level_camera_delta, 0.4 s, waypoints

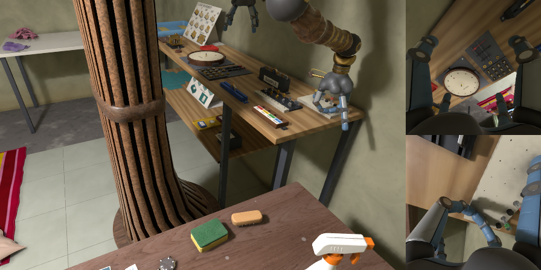R 533 533 985, 0 100 0, 100 0 5, 0, tips 0 -10 162, 141 0 162, 0 9 162, -140 0 163. L 221 302 1588, 0 100 0, 50 0 -87, 195, tips 0 110 179, 110 0 179, 0 -110 179, -110 0 179. Base. Camera 1447, 0 55 84, 100 0 0

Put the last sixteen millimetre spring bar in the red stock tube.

R501491500500501500500t500501500i501500499m500499500r501500501 L500500500500500500500 B500499500
